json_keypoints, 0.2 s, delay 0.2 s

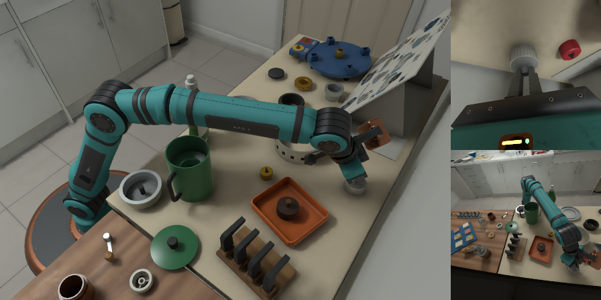R 1006 100 53, 47 21 -86, -41 91 0, 13. Base. Camera 863 -502 765, -24 62 -74, 95 31 -5
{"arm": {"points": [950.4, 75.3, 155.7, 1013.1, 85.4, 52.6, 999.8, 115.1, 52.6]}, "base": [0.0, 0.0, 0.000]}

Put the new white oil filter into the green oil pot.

{"arm": {"points": [929.8, 69.4, 190.9, 992.0, 80.7, 87.9, 980.5, 107.2, 88.0]}}
